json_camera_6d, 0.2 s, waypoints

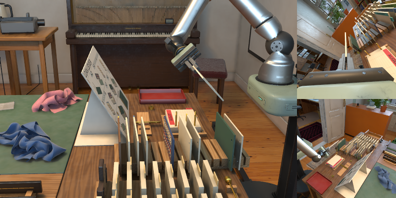R 181 -115 1311, 31 55 -78, -73 66 17, 4. Base. Camera 575, 1 -94 -35
{"arm": {"position": [0.181, -0.115, 1.311], "rotation": [-0.603, -0.516, -0.608, -0.735, 0.656, 0.172], "gripper": 0.004}, "base": [0.000, 0.000, 0.000]}

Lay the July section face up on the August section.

{"arm": {"position": [0.146, -0.087, 1.336], "rotation": [-0.786, -0.314, -0.533, -0.505, 0.822, 0.261], "gripper": 0.000}, "base": [0.000, 0.000, 0.000]}
